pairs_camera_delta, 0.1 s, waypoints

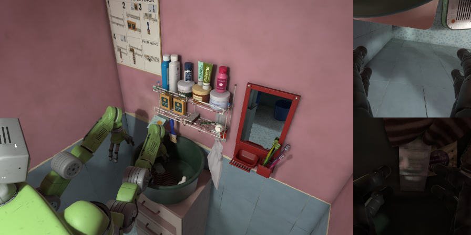R -107 283 1300, 1 82 57, -85 30 -42, 61, tips 18 -39 147, 18 39 147, -18 39 146, -18 -39 147. L -308 191 1219, 3 82 58, -48 52 -71, 126, tips 18 74 147, 18 -74 147, -18 -74 147, -18 74 147. Base. Camera 2055, -1 -82 -57

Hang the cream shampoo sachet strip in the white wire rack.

R: position x=+0 y=+10 z=+7 rotation rx=+0.2 ry=+0.4 rz=+0.3 grip=+1 thumb thumb_x=+0 thumb_y=+0 thumb_z=+0 index index_x=+0 index_y=+0 index_z=+0 middle middle_x=+0 middle_y=+0 middle_z=+0 ring ring_x=+0 ring_y=+0 ring_z=+0 | L: position x=+1 y=+0 z=+0 rotation rx=-0.3 ry=+0.1 rz=+0.5
